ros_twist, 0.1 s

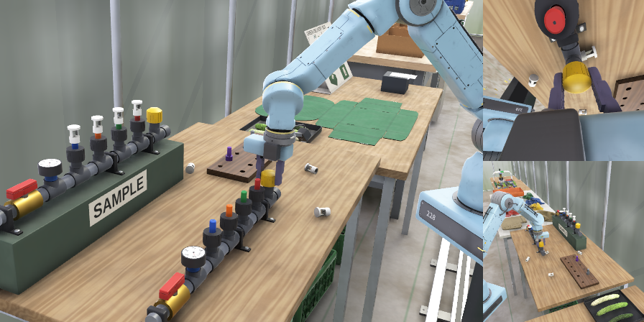R 588 -110 88, 0 0 -100, 63 -77 0, 35. Base. Camera 1078 882 571, -35 -86 -37, -93 36 5

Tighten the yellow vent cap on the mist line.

twist: {linear: {x: 0.036, y: 0.013, z: -0.001}, angular: {x: -0.01, y: 0.02, z: -2.19}}
gripper: {position: 0.029}
cmd_vel: {linear: {x: 0.000, y: 0.000}, angular: {z: 0.00}}
